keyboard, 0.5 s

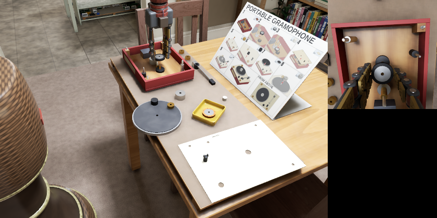R -17 534 963, 0 100 0, -91 0 -41, 44. Base. Camera 658, 0 65 76, 100 0 0

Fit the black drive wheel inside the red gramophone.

> a8 f11 w15 x10
